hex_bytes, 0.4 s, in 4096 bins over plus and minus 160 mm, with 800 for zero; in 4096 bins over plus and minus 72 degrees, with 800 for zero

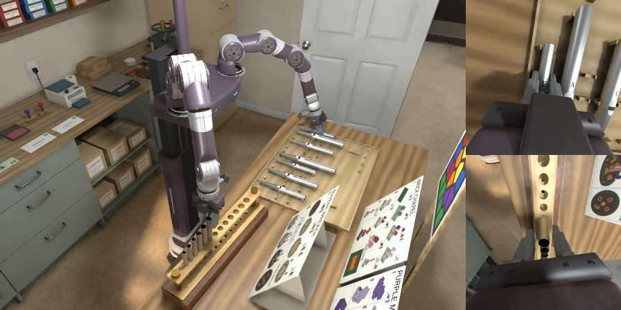R -84 914 759, -3 100 -7, 91 -1 -43, 37. L 491 1118 1548, 37 91 -20, -49 0 -87, 21. Base. Camera 1147, 0 63 77, 100 0 0

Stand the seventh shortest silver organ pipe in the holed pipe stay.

84E80E6EC8088098229C087D8486EC7EB80C806DAF800800800
